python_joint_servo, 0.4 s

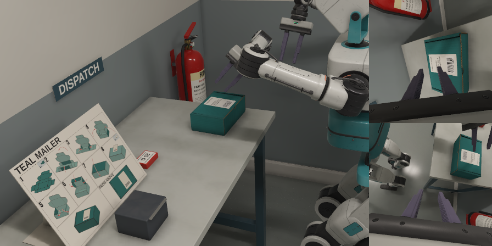R joints 136 79 -111 118 -57 85 -50, 370 -262 992, 12 42 -90, 99 1 14, 44. L joints 110 11 -99 95 -111 78 -4, 572 -16 959, 65 -2 -76, -76 2 -65, 40. Torso joints 255. Base. Camera -100 1562 1698, 43 -78 -47, -89 -44 -9
right.servo_j([2.370, 1.381, -1.938, 2.063, -0.993, 1.481, -0.877])
right.gripper.move(0.044)
left.servo_j([1.926, 0.197, -1.733, 1.664, -1.944, 1.363, -0.062])
left.gripper.move(0.040)
torso.move(0.255)
base.move(0.000, 0.000, 0.000)

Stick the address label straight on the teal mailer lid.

right.servo_j([2.370, 1.380, -1.938, 2.063, -0.994, 1.480, -0.877])
left.servo_j([2.031, 0.228, -1.622, 1.814, -1.790, 1.508, 0.003])
left.gripper.move(0.060)
